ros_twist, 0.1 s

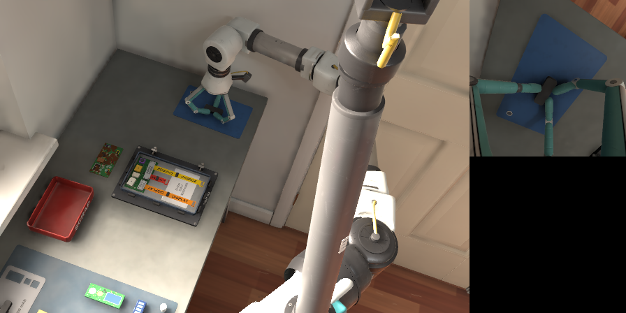R 686 -334 763, 0 0 -100, -51 86 0, 20, tips 0 -19 167, 11 10 166, -12 10 166. Camera -29 344 2037, 37 -42 -83, -62 -77 11

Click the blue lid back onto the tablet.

twist: {linear: {x: 0.003, y: -0.003, z: 0.011}, angular: {x: 0.00, y: 0.00, z: 0.00}}
gripper: {position: 0.003}
thumb: {thumb_x: 0.000, thumb_y: 0.011, thumb_z: 0.001}
index: {index_x: 0.004, index_y: -0.018, index_z: 0.011}
middle: {middle_x: -0.004, middle_y: -0.010, middle_z: 0.013}
